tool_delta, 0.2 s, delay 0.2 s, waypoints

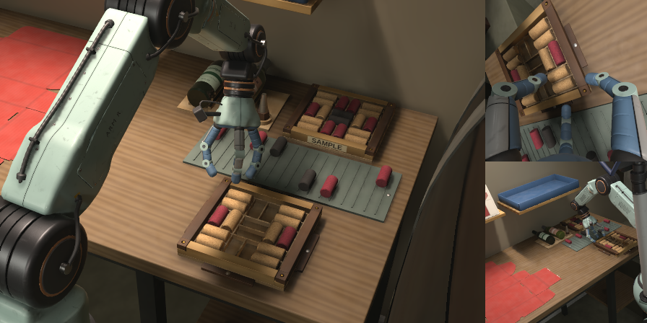R 6 846 1022, -5 87 -50, -14 49 86, 68, tips 0 -42 146, 36 21 147, -37 21 147. Base. Camera 915, 2 62 78, 100 -3 0

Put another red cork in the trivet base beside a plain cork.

R501554469512478475500t500500500i500500500m501501499 B500501500
